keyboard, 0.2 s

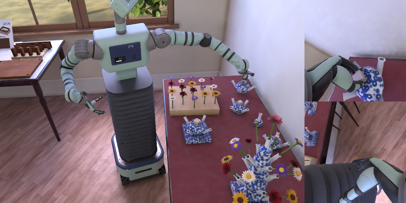R -387 963 1262, 79 23 56, 13 84 -53, 81, tips 13 -10 103, 18 89 104, 3 90 105. L 598 970 1471, 1 100 0, -53 1 -85, 22, tips 13 -21 105, 21 -56 106, 4 -56 105. Base. Camera 1781, -4 60 80, 100 6 0

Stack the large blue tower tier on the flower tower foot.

L> r28 s14 e6 x15
